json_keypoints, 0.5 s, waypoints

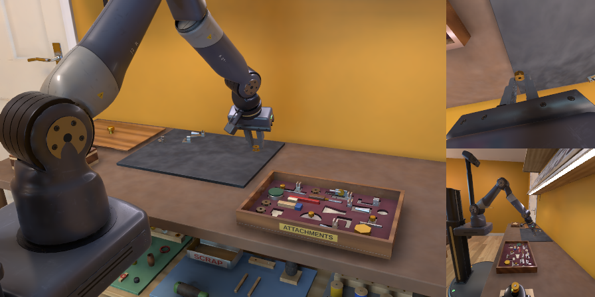R 641 -107 76, 44 5 -90, -11 99 0, 19. Base. Camera -373 -537 515, 82 43 -38, 44 -89 -6
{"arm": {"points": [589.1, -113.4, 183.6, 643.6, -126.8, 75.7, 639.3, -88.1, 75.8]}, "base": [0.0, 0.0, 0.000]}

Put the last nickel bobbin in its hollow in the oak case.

{"arm": {"points": [522.1, -278.2, 183.6, 574.8, -291.4, 75.4, 573.0, -259.0, 75.4]}}
